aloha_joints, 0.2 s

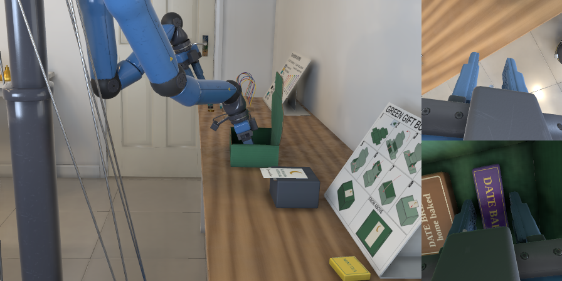R joints -39 28 55 -20 -71 62, 559 82 823, 36 -12 -93, -31 -95 0, 47. L joints 24 -3 135 10 -109 -79, 430 330 1030, 42 0 -91, -79 -50 -37, 34. Torso joints 745. Base. Camera -28 -1392 1304, 28 92 -27, 96 -28 2
[0.419, -0.044, 2.357, 0.179, -1.907, -1.373, 0.36, -0.682, 0.487, 0.961, -0.341, -1.247, 1.075, 0.51, 0.745, 0.000, 0.000, 0.000]

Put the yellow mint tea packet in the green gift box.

[0.419, -0.044, 2.358, 0.179, -1.908, -1.373, 0.36, -0.683, 0.482, 0.981, -0.339, -1.261, 1.070, 0.50, 0.745, 0.000, 0.000, 0.000]
